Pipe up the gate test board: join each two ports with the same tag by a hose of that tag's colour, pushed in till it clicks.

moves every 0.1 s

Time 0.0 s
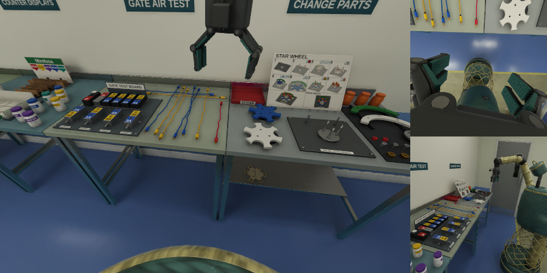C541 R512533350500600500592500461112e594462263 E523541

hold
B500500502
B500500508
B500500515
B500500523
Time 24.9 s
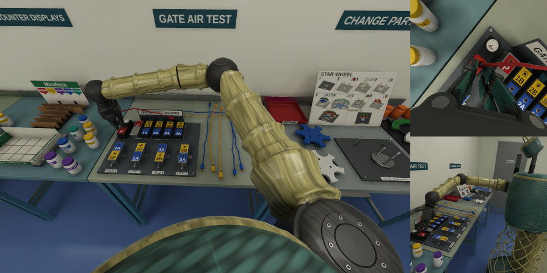C546 R390638406490596526593500536015e515564388 E470546

hold
hold
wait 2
R500503501501500499500
R499507501
R498509501
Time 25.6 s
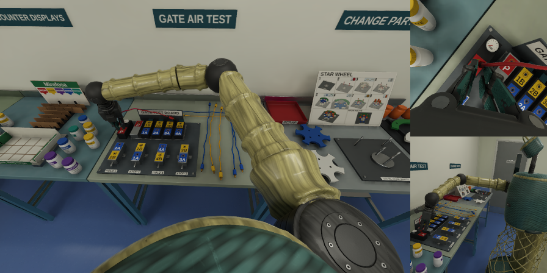C546 R390640406491596527593499536015e514565388 E470546

R497508501
R498506501
R499506500
R500506499
R500506499e499505500
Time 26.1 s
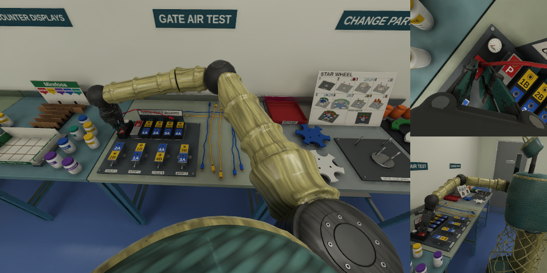C546 R390643407491596527593499536015e513566387 E470546

R500508500e499506500
R500509500e499506500
R500508500e499504500
Re500503500
hold
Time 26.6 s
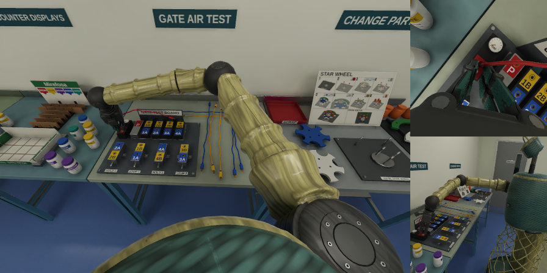C546 R390645407490595528593499536015e513567388 E470546

hold
R501511500
R501515500
R501519500
R501523500
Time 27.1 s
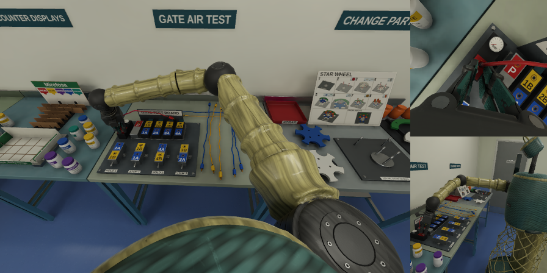C546 R389646407489595530593499536015e513568388 E470546

R501521501e499514500
hold
hold
hold
R501511500
R501503500
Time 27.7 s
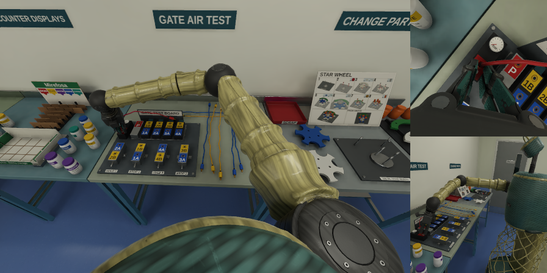C546 R389647407489595530593499536015e513569388 E470546

R501499500
R501497500
hold
hold
R501498500500500500513
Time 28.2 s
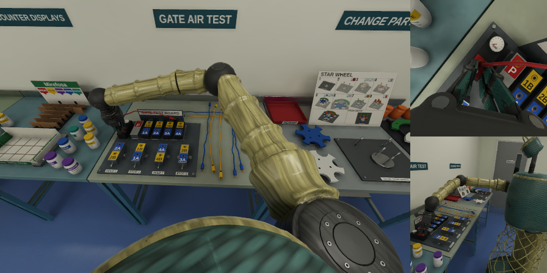C546 R390646407491596527593499536015e513568387 E470546

R501499500
hold
hold
R499497499
R500491499e500497500
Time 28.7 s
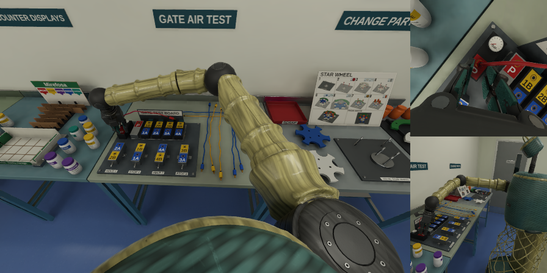C546 R390646407490596527593499536028e514568387 E470546

R501483499498496499500e502495500
R503478499495491497500e505494501
R505472499492488496500e504492501
R507469500491486495500e505487500
R510471502491485495500e505490500
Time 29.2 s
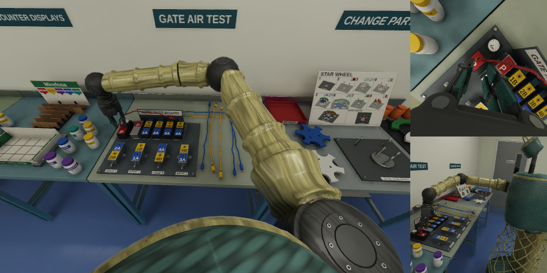C546 R392632406492598516586499552028e516563388 E470546

R512470505491485494500e504491500
R514474507492485493500e500493500
R516478508492485493500
R518483510492485493500
R520486513493485492500
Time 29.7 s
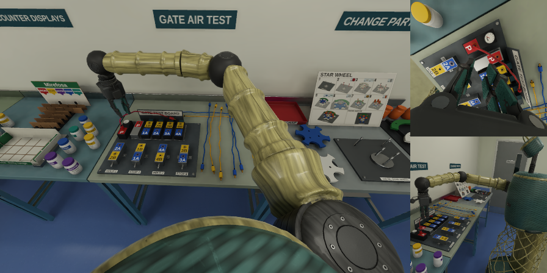C546 R401620411502600499567500574028e517559388 E470546

R521490514494485492500e497497499
R521493514495485492500e497498499
R521498515495485491500e494500499
R521501516495485490500e492492497
R521506515496485490500e490484496
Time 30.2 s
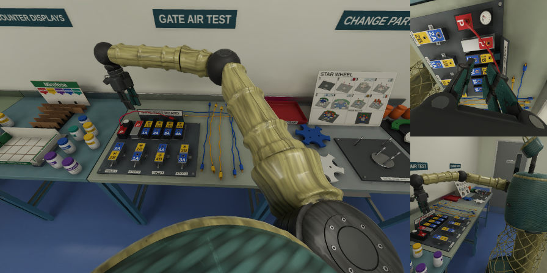C546 R412617419520598491543500590028e515556387 E470546

R520507515497485490500e489480494
R519508514497485490500e487484494
R517512513498485490500e484486494
R516516513498485490500e483484492
R513516510499486490500e483490493
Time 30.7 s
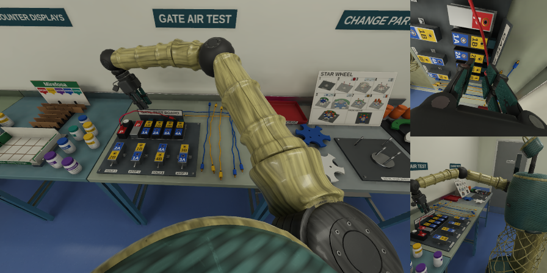C546 R422622426538592493518500598028e508547383 E470546

R510514508500488491500
R506513505500490493500
R503508502500494496500
R501503500
hold
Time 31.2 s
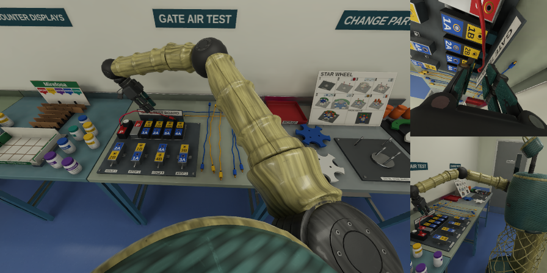C546 R426628429550587499500500600028e504548382 E470546

hold
hold
R501506499500500500492
R502512499
R502514500
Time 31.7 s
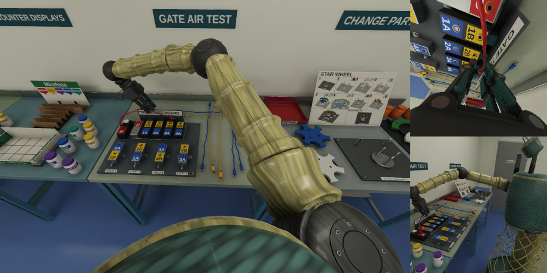C546 R426630429550587500500500600020e504549382 E470546

R501514500
R500511500
R499508500
hold
R500501499
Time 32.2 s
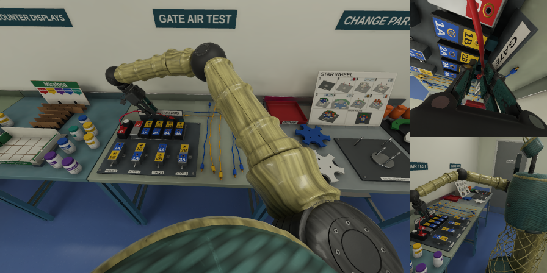C546 R427636429550587500500500600020e503551383 E470546

R500500499500500500480
Re502504501
hold
hold
hold
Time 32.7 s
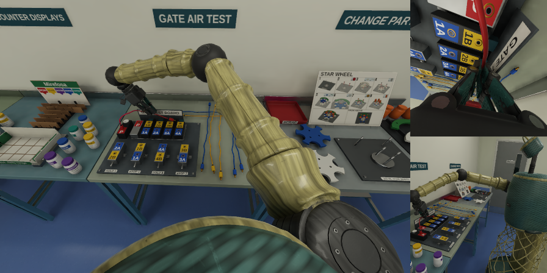C546 R427636429550587500500500600004e503552383 E470546

hold
R500494499500501495500e486493494
R499489499500502490500e472488487
R498485498501501488500e467487485
R499484496500500487500e469488483
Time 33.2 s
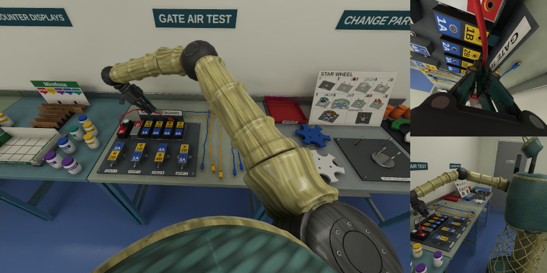C546 R427633429560580499502500600004e495548379 E470546

R504487493500500491500e480485488
R506491489e495479493
R509497486500500503500e513477500
R509503485500500508500e527482507
R508509488500500511500
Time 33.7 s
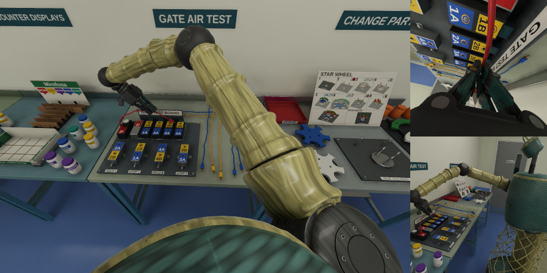C546 R429629424563577499502499600004e495538377 E470546

R506513493500501512500
R503512496499501509500
R501508498499500506500
R500505499500500503500
hold
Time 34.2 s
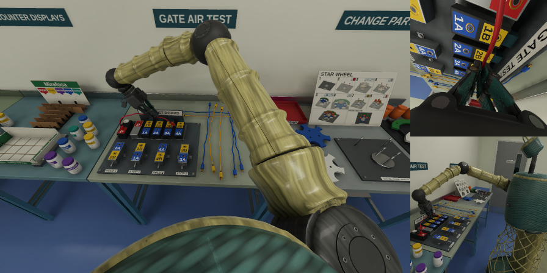C546 R431635421550586499502500600004e505536380 E470546

hold
hold
hold
R501500499500500500524
hold
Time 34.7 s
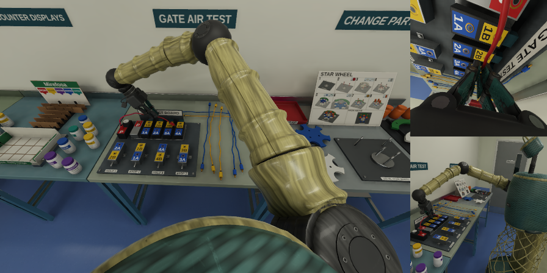C546 R432635420550587499502500600011e505536380 E470546

R500499500
hold
R505499499
R515498499
R526498499500500501500
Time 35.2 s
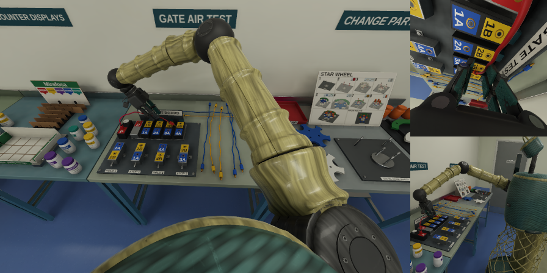C546 R435635420550586499502500600028e508535380 E470546

R536499498500499501500e537490507
R539502497500499501500e539492507
R535506498e534495505
R527509498
R518508499500500500500
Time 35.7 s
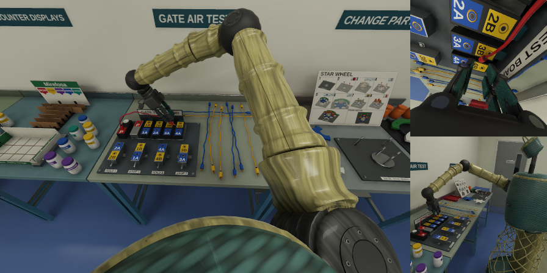C546 R453637419549587500501500600028e525531383 E470546

R510504499
R504501499
hold
hold
hold
hold
